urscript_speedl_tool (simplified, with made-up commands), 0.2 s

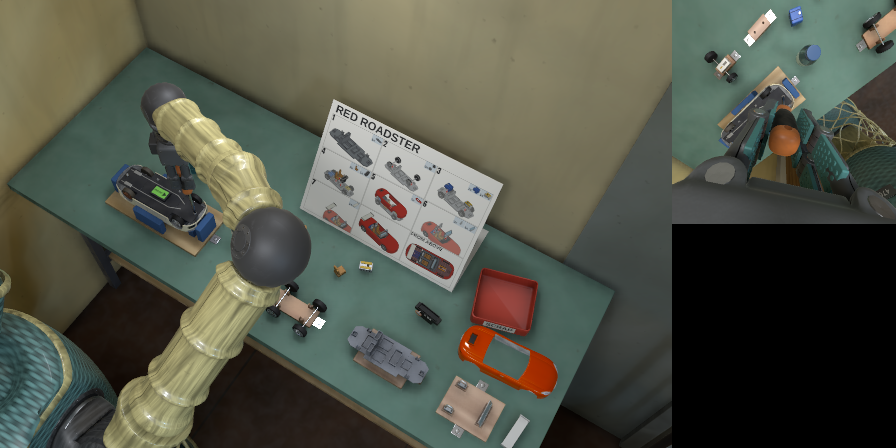R -311 1353 903, 0 100 -2, 0 -2 -100, 28. Camera 2355, 1 87 50, 100 -1 0

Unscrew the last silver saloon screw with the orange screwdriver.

speedl(in_tool([0.000, -0.003, -0.001, -0.02, 0.04, -1.53]), a=5)
rq_move(211)
